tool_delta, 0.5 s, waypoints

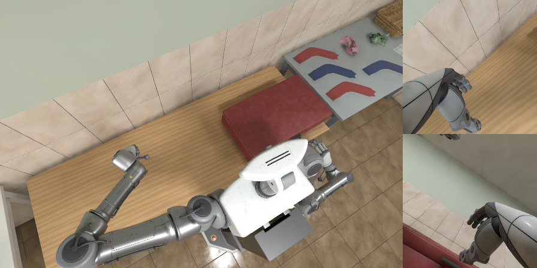R 694 1245 457, -53 31 79, -15 -95 27, 64, tips 12 11 134, 25 91 135, 7 90 135, -11 91 132. L -314 1049 311, 8 98 -19, 36 -21 -91, 74, tips 11 -6 134, 24 -96 135, 7 -96 135, -11 -96 131. Base. Camera 1459, 1 92 40, 100 -1 0

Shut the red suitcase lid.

done
